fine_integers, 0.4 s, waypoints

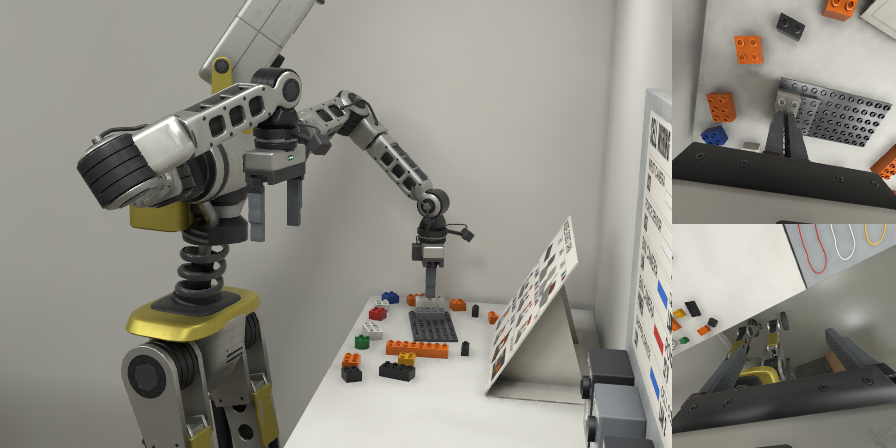R 268 -242 369, 0 0 -100, 0 -100 0, 110. L 270 529 61, 0 1 -100, 39 -92 -1, 4. Base. Camera 934 -1532 687, -39 89 -21, 91 40 1
26837,-24209,36868,-31390,3,-18,11000,27003,52891,6094,-30731,-6249,21,434,0,0,0

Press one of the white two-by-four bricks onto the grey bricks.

26984,-23994,36993,-31414,1,-2,11000,26897,52847,6987,-30724,-6248,63,733,6,1,-2
